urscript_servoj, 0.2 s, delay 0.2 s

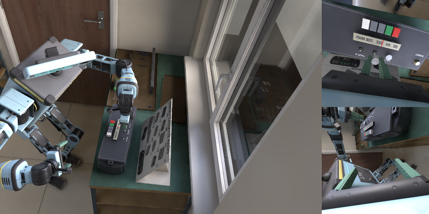R joints 108 89 -67 110 149 -80 -3, 394 -327 232, -5 85 -52, 37 -47 -80, 108. L joints 128 7 -82 74 -87 101 -97, 551 -1 173, 0 1 -100, -27 96 1, 21. Torso joints 336. Base. Camera 939 -900 1461, -15 65 -75, 92 36 13
servoj([1.8827, 1.5577, -1.1631, 1.9188, 2.5955, -1.3952, -0.0525]) # right
rq_move(4) # right
servoj([2.2270, 0.1272, -1.4271, 1.2955, -1.5214, 1.7568, -1.6843]) # left
rq_move(206) # left
set_torso([0.336])
set_base([0.000, 0.000, 0.0000])

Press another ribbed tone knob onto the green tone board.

servoj([1.8823, 1.5581, -1.1632, 1.9186, 2.5963, -1.3950, -0.0534]) # right
servoj([2.1978, 0.1250, -1.4437, 1.3031, -1.5459, 1.7263, -1.6836]) # left
rq_move(225) # left
set_base([0.000, 0.000, -0.0001])
